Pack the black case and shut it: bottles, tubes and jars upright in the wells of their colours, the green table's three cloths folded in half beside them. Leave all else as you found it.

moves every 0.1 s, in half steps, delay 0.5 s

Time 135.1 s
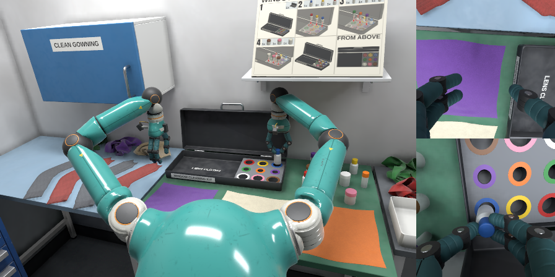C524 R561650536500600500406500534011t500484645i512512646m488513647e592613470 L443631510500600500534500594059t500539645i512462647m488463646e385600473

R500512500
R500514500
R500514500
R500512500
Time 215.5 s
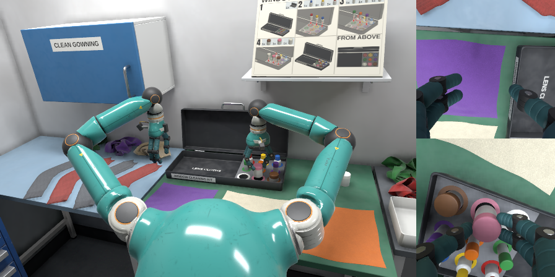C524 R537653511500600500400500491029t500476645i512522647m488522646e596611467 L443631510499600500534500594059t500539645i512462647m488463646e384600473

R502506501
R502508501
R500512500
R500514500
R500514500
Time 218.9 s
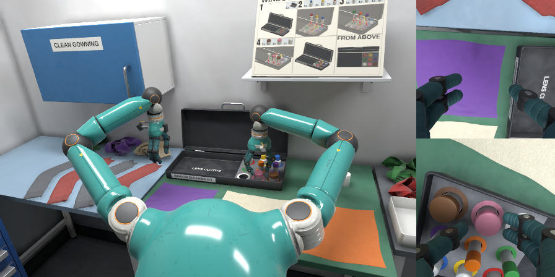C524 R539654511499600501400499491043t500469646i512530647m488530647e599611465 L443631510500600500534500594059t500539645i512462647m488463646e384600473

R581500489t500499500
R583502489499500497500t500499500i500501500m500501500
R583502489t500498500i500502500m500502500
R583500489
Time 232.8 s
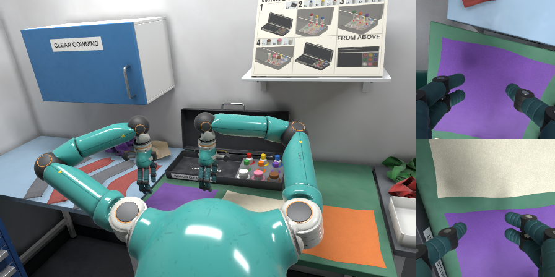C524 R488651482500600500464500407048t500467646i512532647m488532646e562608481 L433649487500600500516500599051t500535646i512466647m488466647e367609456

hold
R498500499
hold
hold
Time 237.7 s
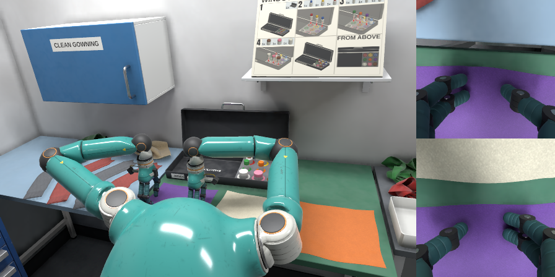C524 R477671478500600498466498406040t500471645i512528646m488528646e552619472 L431670495500600498534502594034t500524643i512471646m488475645e358614479

Rt500491502i500507501m500507501 Lt500506501i500495501
Ri500507501m500506501 Lt500507502i500494501
Rt500493502i500505501m500503501 Lt500507502
Rt500500501i500500501m500499501 Lt500500501i500500501m500501500
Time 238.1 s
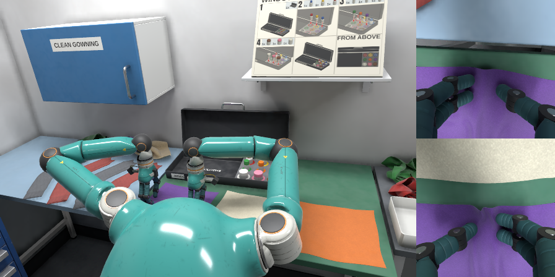C524 R477671478500600498466498406023t500480643i512521645m488521645e552619472 L431670495500600498534502594033t500524644i512476646m488473646e358614479

Rt500504500i500495500m500496500 Lt500495499i500505499m500505499
Rt500508498i500492498m500493498 Lt500490497i500509498m500508498
Rt500508498i500492498m500493498 Lt500490497i500510498m500508498
Rt500509498i500491498m500492498 Lt500488497i500511498m500509498
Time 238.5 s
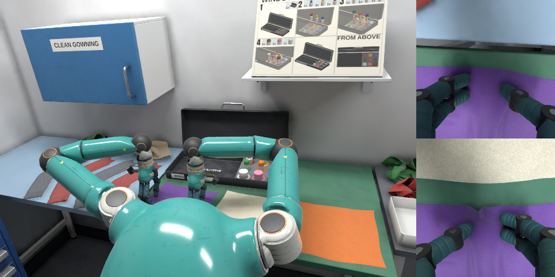C524 R477671478500600498466498406035t500475644i512526646m488527646e552619472 L431670495500600498534502594037t500527645i512473646m488472646e358614479

Rt500505500i500495500m500496500 Lt500493498m500506499
Rt500505499i500495500m500495500 Lt500494499i500507499m500506500
Rt500502500 Lt500510504i500495502m500495503
Rt500502500i500497500 Lt500509504i500495502m500496502
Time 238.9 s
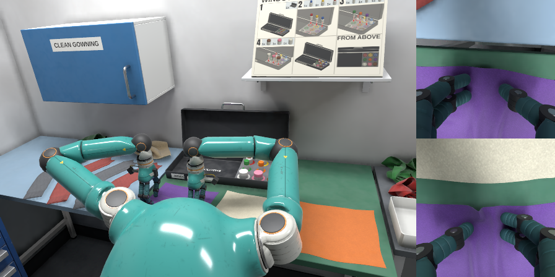C524 R477671478500600498466498406030t500478644i512525646m488524646e552619472 L431670495500600498534502594031t500523644i512475646m488476646e358614479

Rt500500501 Lm500496502
Rt500503500i500497500m500497500 Lt500501501i500499501m500500501
Ri500498500m500498500 Lt500496499i500504499m500505499
Rt500502500 Lt500491497i500508498m500508497
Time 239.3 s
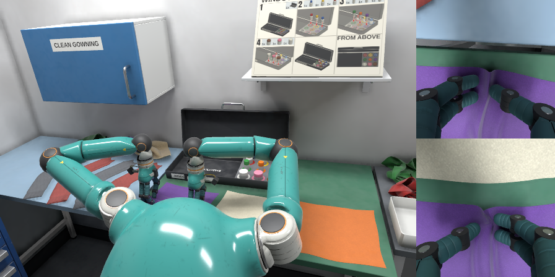C524 R477671478500600498466498406015t500485643i512517645m488517645e552619472 L431670496500600498534502594010t500512641i512485644m488485644e358614479

Rt500500501i500500501m500500501 Lt500490497i500508498m500509497
Rt500501500i500499500m500499500 Lt500488496i500510497m500510497
Rt500502500i500498500m500498500
Rt500506498i500495499m500495499 Lt500493497i500507498m500507498
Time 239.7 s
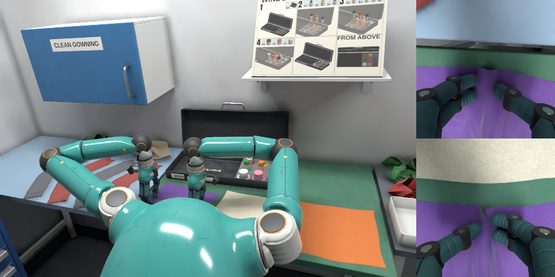C524 R477671478500600498466498406011t500487643i512514645m488515645e552619472 L431670495500600498534502594019t500518644i512482646m488481646e358614479

Rt500509497i500493498m500493498 Lt500497500i500504500m500504500
Rt500514494i500489496m500489496 Lt500496499i500504499
Ri500490497 Li500504499m500504499
Rt500511495i500490497m500490497 Lt500492496i500507497m500508497
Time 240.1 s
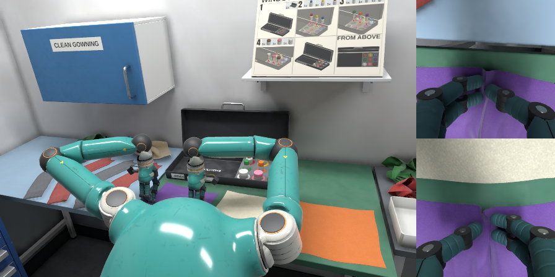C524 R477671478500600498466498406009t500487644i512514645m488514645e552619472 L431670496500600498534502594000t500506641i512491643m488492643e358614479

Rt500510495 Lt500492497i500507498
Rt500511494i500489495m500490496 Lt500489495i500509497m500509496
Rt500512494m500489496 Lt500488494i500510496m500510496
Ri500489495
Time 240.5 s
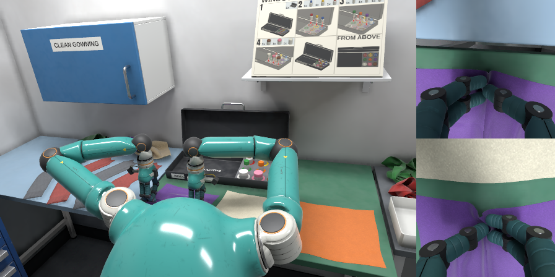C524 R477671478500600498466498406000t500495641i512508644m488508644e552619472 L431670495500600498534502594000t500505641i512493644m488493644e358614479

Lt500488494i500510496
Rt500513493i500488495m500489495 Lm500510496
hold
Lt500487493i500511495m500511495
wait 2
Lt500489494i500509496m500510496
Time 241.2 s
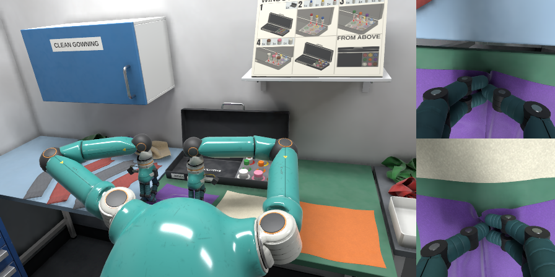C524 R477671478499600498466498406000t500496642i512507644m488507644e552619472 L431670495500600498534502594000t500504642i512495644m488495644e358614479

L500502500502500501500t500497499i500503499m500503499
Lt500506502i500495501m500495501
Lt500511503i500491502m500491502
L500502500501500498500t500514503i500489502m500488502
L500500500m500492502
Lt500512502i500489502m500491501
Lt500510502i500490502m500492501
L500502500502500501500t500511501i500489501m500491500
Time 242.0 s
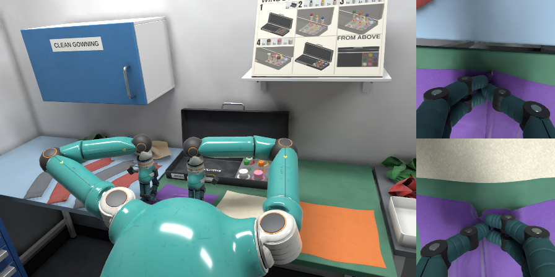C524 R477671478499600498466498406000t500496642i512507645m488507644e552619472 L431670495500600499534501594000t500505642i512494645m488494645e358614479

Lt500511501i500488501m500491500
Lt500510500i500488500m500492500
Lt500510500i500487500m500491500
Lt500505500
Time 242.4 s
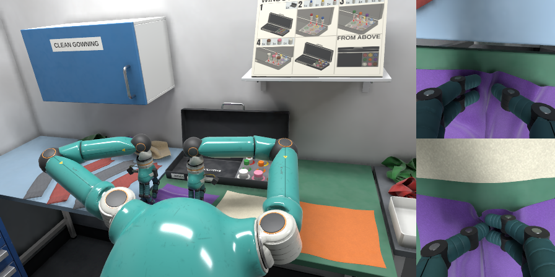C524 R477671478500600498466498406000t500496642i512507645m488507644e552619472 L431670495500600499534500594017t500518645i512484646m488483646e358614478

L500502500501500498500t500505500i500490500m500492500
Lt500501500i500495500m500497500
Lt500493499i500505500m500506500
Lt500486497i500511499m500511498
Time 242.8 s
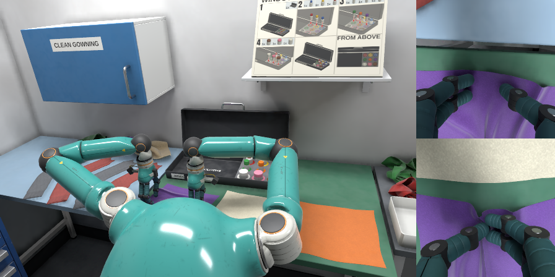C524 R477671478500600498466498406000t500496642i512507645m488507644e552619472 L431669495500600500534500594035t500528646i512476646m488475646e358614478

Lt500486497i500512499m500512498
L501500503503500499500t500494498i500506499m500505499
Lt500507501i500496501m500495501
L500500500t500514503i500490502m500489502
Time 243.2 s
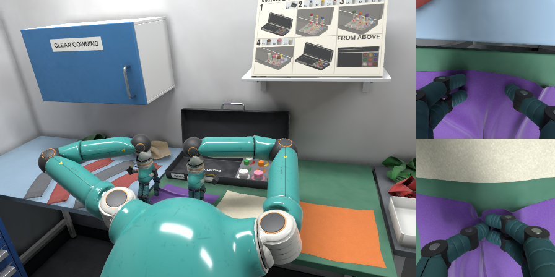C524 R477671478500600498466498406000t500496642i512507645m488507644e552619472 L431670496501600501534499594048t500533645i512467646m488468646e357615478

Lm500489502
Li500492501m500493501
Li500492501
Li500492501m500496500
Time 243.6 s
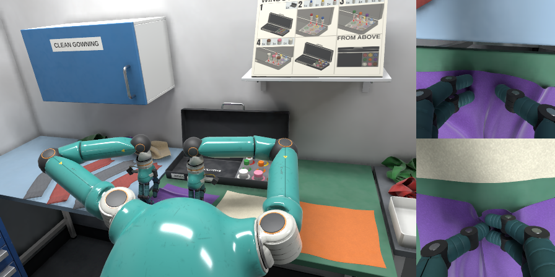C524 R477671478500600498466498406000t500496642i512507645m488507644e552619472 L431670495501600501534498594025t500520643i512477645m488479645e357615478

Li500493501
Li500493501m500497500
hold
Lm500500501
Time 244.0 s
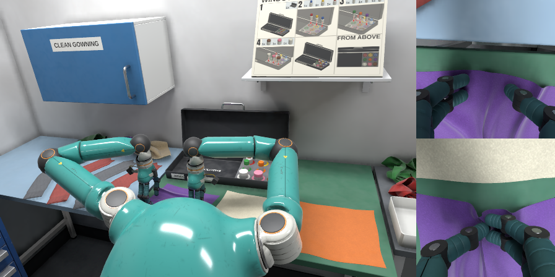C524 R477671478500600498466498406000t500496642i512507645m488507644e552619472 L431669496501600502534498594045t500533646i512471646m488469646e357615478

L500500500i500494501m500501500
L500498500
L502494501m500501500
L503490503i500498500
L508490508497498501500t500498500i500500499m500501500
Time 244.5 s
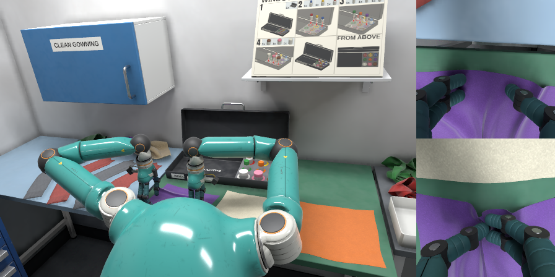C524 R477671478500600498466498406000t500496642i512507645m488507644e552619472 L431669495501600502534498594049t500534646i512468646m488466646e357615478

L511496511495500502500t500494499i500505499m500504499
L512502514494500504500t500499500i500505500m500502500
L511508511495500502500i500505500
L508510508496500500500
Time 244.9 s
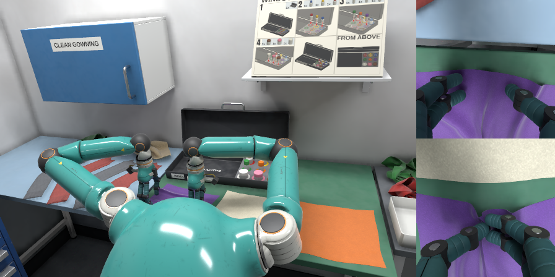C524 R477671478500600498466498406000t500496642i512507645m488507644e552619472 L431668496501600501534498594052t500534646i512462647m488467647e357614478

L503512503i500502500
L500510500
hold
L500506500
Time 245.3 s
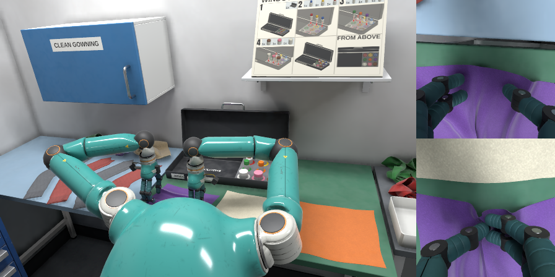C524 R477671478500600498466498406000t500496642i512507645m488507644e552619472 L433668498499600498534502594045t500531645i512466647m488469646e360614481

hold
hold
hold
Lt500497500i500503500m500503500
